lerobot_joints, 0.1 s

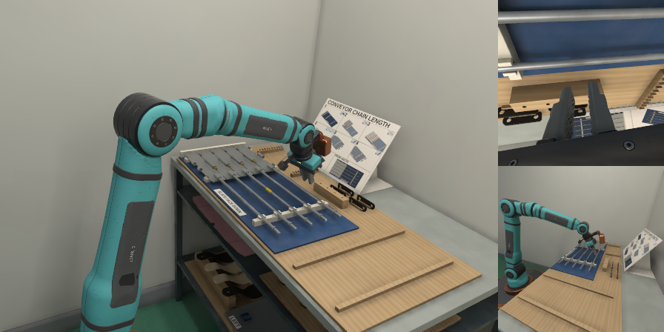R joints -37 9 98 4 44 -2, 680 480 98, 34 32 -88, -60 80 5, 17. Camera 266 -774 705, 14 90 -40, 99 -13 7
{"j1.pos": -37.0, "j2.pos": 9.2, "j3.pos": 98.3, "j4.pos": 3.9, "j5.pos": 44.5, "j6.pos": -1.6, "grip.pos": 15}

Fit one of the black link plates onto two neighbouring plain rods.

{"j1.pos": -38.9, "j2.pos": 13.6, "j3.pos": 91.8, "j4.pos": -9.5, "j5.pos": 52.4, "j6.pos": 27.6, "grip.pos": 15}
